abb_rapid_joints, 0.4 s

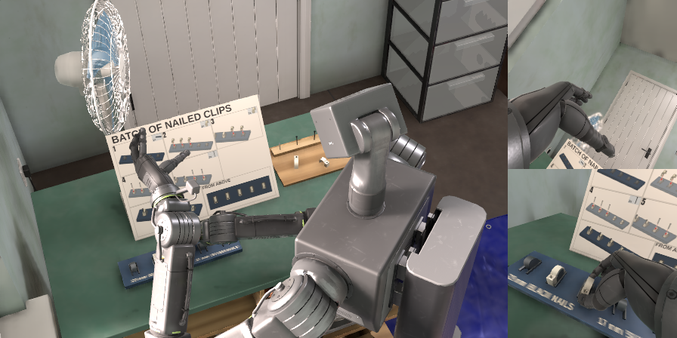R joints 19 7 -39 86 -16 -64 92, 564 -39 35, 31 39 -87, 79 -62 0, 19, tips 14 16 104, 13 59 105, 5 37 53, -9 36 47, -18 35 43. L joints 40 32 -25 135 29 -46 100, 482 37 526, 28 -96 -5, -89 -24 -38, 81, tips 13 10 103, 18 -89 104, 3 -89 105, -11 -90 102, -24 -88 86. Torso joints 760. Base. Camera -256 835 1550, 38 -58 -72, -86 -51 -4
T_ROB_R: MoveAbsJ [18.6,7.0,-38.6,86.4,-16.2,-63.6,92.4], vmax, fine, tool0;
T_ROB_R: g_MoveTo 19.1;
T_ROB_R: Set_thumb [14.1,16.3,104.4];
T_ROB_R: Set_index [13.1,58.6,105.2];
T_ROB_R: Set_middle [5.4,37.5,52.9];
T_ROB_R: Set_ring [-8.9,35.7,47.1];
T_ROB_R: Set_little [-18.2,35.2,43.0];
T_ROB_L: MoveAbsJ [40.1,32.3,-24.9,135.3,28.6,-46.4,99.7], vmax, fine, tool0;
T_ROB_L: g_MoveTo 80.6;
T_ROB_L: Set_thumb [12.6,10.3,103.3];
T_ROB_L: Set_index [17.8,-89.0,104.3];
T_ROB_L: Set_middle [3.3,-89.5,105.3];
T_ROB_L: Set_ring [-10.6,-90.1,102.1];
T_ROB_L: Set_little [-23.6,-87.9,85.7];
Set_torso [760.0];
Set_base [0.0,0.0,0.0];

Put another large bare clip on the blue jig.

T_ROB_R: MoveAbsJ [18.8,6.8,-38.6,85.8,-16.3,-63.3,92.5], vmax, fine, tool0;
T_ROB_R: g_MoveTo 5.1;
T_ROB_R: Set_thumb [14.4,16.3,104.4];
T_ROB_R: Set_index [13.1,58.5,106.2];
T_ROB_R: Set_middle [5.4,37.5,52.8];
T_ROB_R: Set_ring [-8.6,35.4,47.1];
T_ROB_R: Set_little [-17.9,35.2,43.1];
T_ROB_L: MoveAbsJ [40.1,32.2,-24.9,135.3,28.6,-46.4,99.7], vmax, fine, tool0;
